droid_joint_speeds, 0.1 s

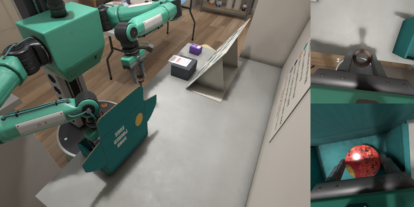R joints 90 61 -89 117 75 -82 61, 569 -296 40, 30 -1 -96, -6 -100 -1, 89. L joints 103 21 -86 113 -89 94 -89, 494 6 144, 23 0 -97, -1 -100 0, 45. Torso joints 477. Base. Camera 936 -546 689, -38 59 -71, 84 54 -1

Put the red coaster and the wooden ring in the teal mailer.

[-0.08, -0.01, -0.08, 0.00, -0.11, 0.11, 0.04, 0.25, 0.00, 0.00, 0.00, 0.00, 0.00, 0.00, 0.00, 0.64, 0.001, 0.000, 0.000, 0.00]
